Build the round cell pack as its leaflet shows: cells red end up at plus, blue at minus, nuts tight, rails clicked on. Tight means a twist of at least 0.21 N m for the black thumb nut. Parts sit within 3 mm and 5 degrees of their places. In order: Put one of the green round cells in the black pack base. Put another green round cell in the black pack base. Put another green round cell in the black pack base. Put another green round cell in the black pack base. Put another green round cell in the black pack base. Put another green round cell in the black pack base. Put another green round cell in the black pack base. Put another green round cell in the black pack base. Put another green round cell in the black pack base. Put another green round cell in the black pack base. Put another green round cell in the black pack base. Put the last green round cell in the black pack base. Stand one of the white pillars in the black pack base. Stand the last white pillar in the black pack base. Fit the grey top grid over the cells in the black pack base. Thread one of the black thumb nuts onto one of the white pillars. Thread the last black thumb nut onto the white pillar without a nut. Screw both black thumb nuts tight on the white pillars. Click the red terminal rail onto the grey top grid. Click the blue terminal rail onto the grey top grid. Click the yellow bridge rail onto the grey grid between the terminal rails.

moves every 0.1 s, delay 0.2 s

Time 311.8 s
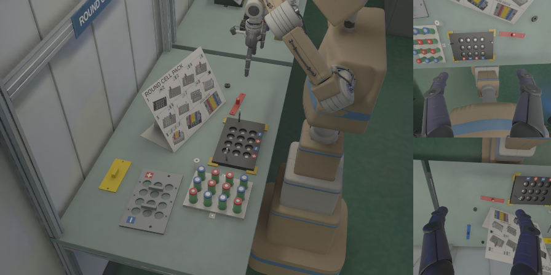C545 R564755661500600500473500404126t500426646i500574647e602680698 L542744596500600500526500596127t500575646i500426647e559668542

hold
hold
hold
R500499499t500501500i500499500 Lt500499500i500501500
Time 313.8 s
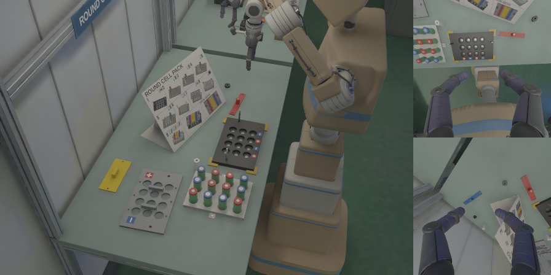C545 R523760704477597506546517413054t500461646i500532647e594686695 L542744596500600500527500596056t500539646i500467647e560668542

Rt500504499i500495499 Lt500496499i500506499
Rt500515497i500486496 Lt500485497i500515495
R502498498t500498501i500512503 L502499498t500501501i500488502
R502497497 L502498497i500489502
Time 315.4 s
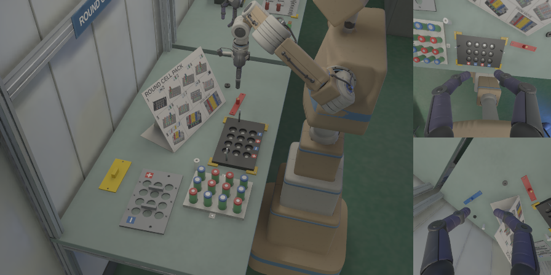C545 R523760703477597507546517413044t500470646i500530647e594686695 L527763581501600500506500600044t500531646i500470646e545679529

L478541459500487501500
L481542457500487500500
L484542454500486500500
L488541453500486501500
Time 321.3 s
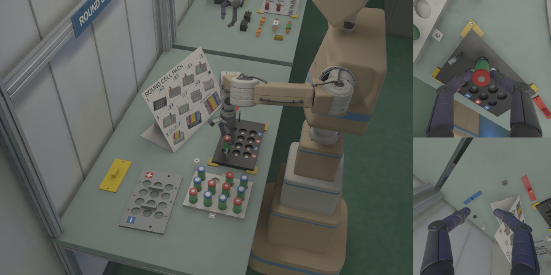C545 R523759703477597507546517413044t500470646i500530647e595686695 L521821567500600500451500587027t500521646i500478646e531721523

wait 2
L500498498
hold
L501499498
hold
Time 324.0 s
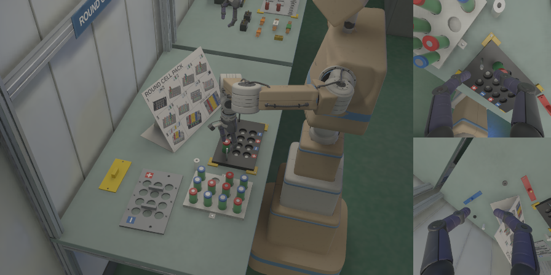C545 R523759703477597507546517413044t500470646i500530647e595686695 L522813543501600500451501587044t500530646i500470647e533715502

L504501445501499500500
L504516457
L503531474500500500500
L501531489
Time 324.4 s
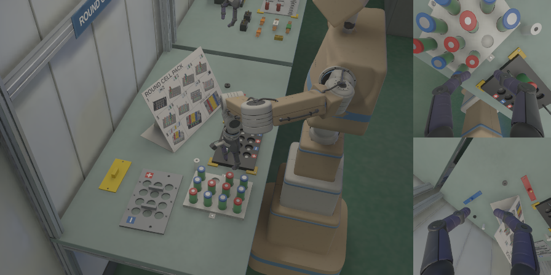C545 R523759703477597507546517413044t500470646i500530647e595686695 L523818523501600501450500587044t500530646i500470647e539716482

L501523497e498519504
L502512500e500514501
L502503500500500501500
L501499500
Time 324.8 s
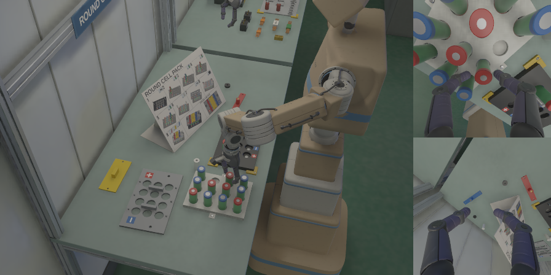C545 R523760703477597507546517413044t500470646i500530647e594686695 L523827521501600500450500587044t500530646i500470647e540724481

hold
Lt500495500i500505500
hold
Lt500495500i500505500
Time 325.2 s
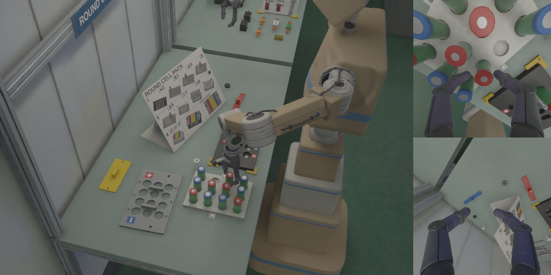C545 R523760703477597507546517413044t500470646i500530647e594686695 L523827521500600500450500587039t500528646i500472647e540724481

Lt500495500i500505500
Lt500499500i500505500
Lt500501500i500505500
Lt500498500i500502500
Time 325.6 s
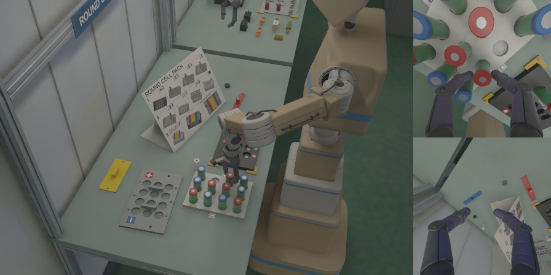C545 R523760703477597507546517413044t500470646i500530647e594686695 L523827521500600500450500587031t500524646i500477647e540724481

Lt500491497i500508497
Lt500484495i500516494
Lt500483494i500521491
L501496500i500522491
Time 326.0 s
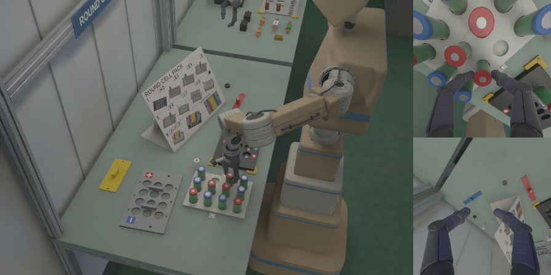C545 R523759703477597507546517413044t500470646i500530647e594686695 L523827521500600500450500587027t500522645i500479646e540724481

L501487500i500523491
L502478503i500522491
L506477519
L509481537
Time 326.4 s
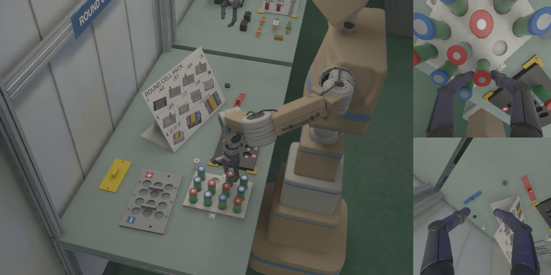C545 R523759703477597507546517413044t500470646i500530647e594686695 L523821522500600501450499587027t500522646i500479646e540721480

L511486549
L512490553
L513492554e485497551
L513493554
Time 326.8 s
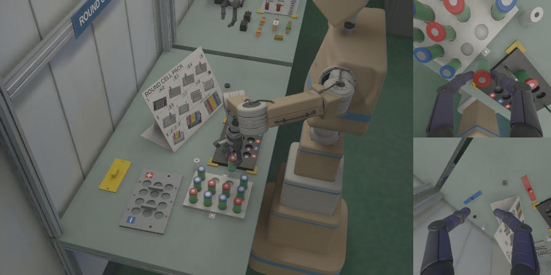C545 R523760703477597507546517413044t500470646i500530647e594686695 L527816543500600500450500587027t500522646i500479646e534720495

L512498549
L511504540
L507511524
L503516507
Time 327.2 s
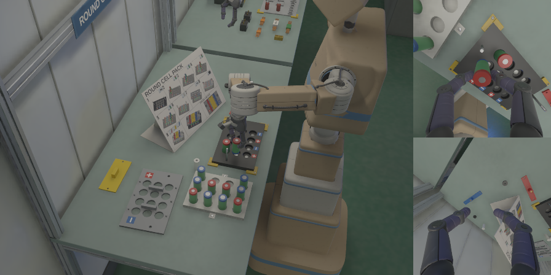C545 R523760703477597507546517413044t500470646i500530647e595686695 L531816562500600500450500587027t500522646i500479646e531720515

L501511499
hold
hold
hold
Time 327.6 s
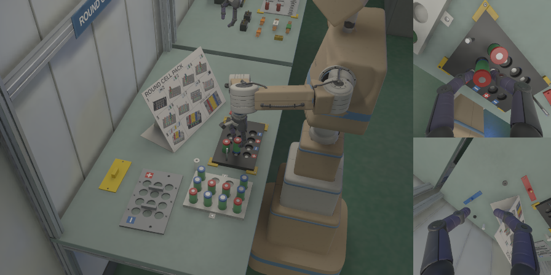C545 R523760703477597507546517413044t500470646i500530647e595686695 L532821564500600500450500587027t500522646i500479646e531724518

L500504499
L500509499
L501511498
L501509498
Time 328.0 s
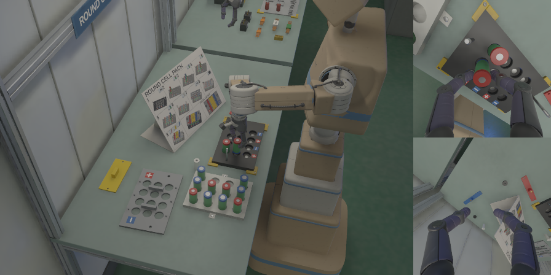C545 R523760703477597507546517413044t500470646i500530647e595686695 L532824564500600500450500587027t500522646i500479646e531726518

L501505499
hold
hold
hold
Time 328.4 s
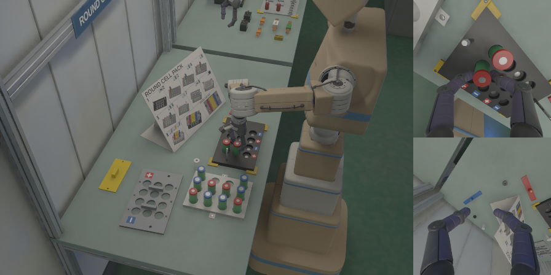C545 R523760703477597507546517413044t500470646i500530647e595686695 L532827564500600500450500587027t500522646i500479646e532728518

Lt500492498i500512497
L501496499t500501500i500501500
L501489499t500502500i500498500
L501481498t500504500i500496500
L500470493t500506500i500493500
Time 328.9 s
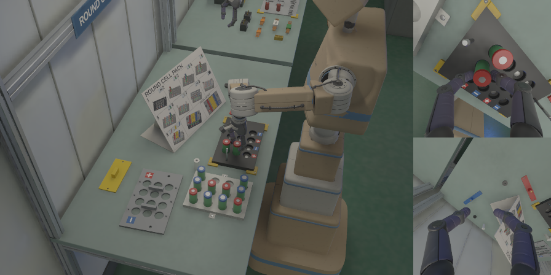C545 R523760703477597507546517413044t500470646i500530647e595686695 L532824564500600501450500587031t500524646i500477647e531726518

L497465484t500506500
L493475467t500503500
L490490451
L488498443e509494451
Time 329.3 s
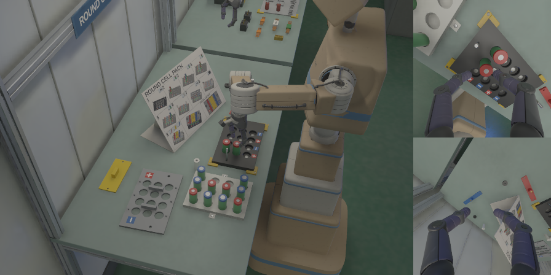C545 R523760703477597507546517413044t500470646i500530647e595686695 L529813553500600501450499587043t500530646i500471647e531718509

L488499443e513495454
L488498443499500500500e515496453
L489498445e518499458
L488499443e520498461
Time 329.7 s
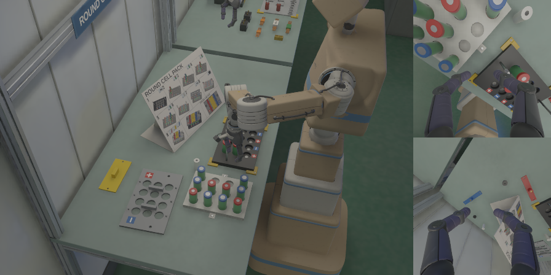C545 R523760703477597507546517413044t500470646i500530647e595686695 L525813532500600501450499587043t500530646i500471647e537716487

L489502447e519501468
L491515460
L496532474
L498531489
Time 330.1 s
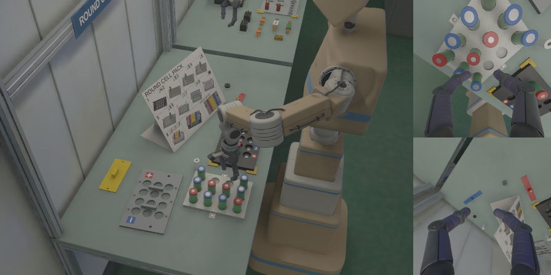C545 R523759702477597507546517413044t500470646i500530647e594686695 L520816510500600500450500587043t500530646i500471647e545717472

L500523498
L502512501
hold
hold
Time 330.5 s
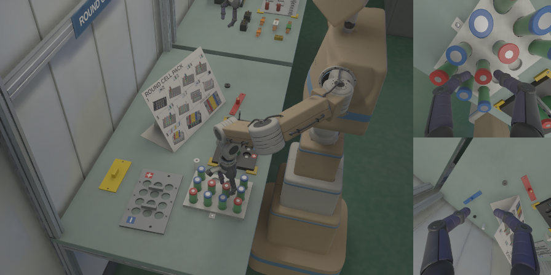C545 R523760703477597507546517413044t500470646i500530647e594686695 L519827507500600500450500587043t500530646i500471647e545723473

hold
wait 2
L501498501
L501498502
hold
